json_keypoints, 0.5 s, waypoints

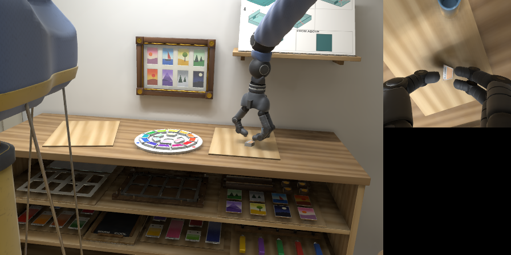R 651 -630 837, 3 5 -100, -50 -86 -6, 28, tips 0 -26 158, 15 24 160, -15 25 160. Base. Camera -689 -570 1263, 95 12 -29, 13 -99 3
{"arm": {"points": [646.8, -635.9, 956.9, 662.8, -609.8, 838.4, 638.9, -651.0, 835.7], "thumb": [0.0, -26.1, 158.3], "index": [15.2, 23.8, 160.0], "middle": [-15.2, 24.6, 160.1]}, "base": [0.0, 0.0, 0.000]}

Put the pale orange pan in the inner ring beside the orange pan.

{"arm": {"points": [644.3, -635.8, 939.4, 658.0, -613.8, 820.6, 638.9, -646.9, 818.5], "thumb": [0.0, -19.1, 158.3], "index": [15.2, 19.3, 160.0], "middle": [-15.2, 17.6, 160.1]}}
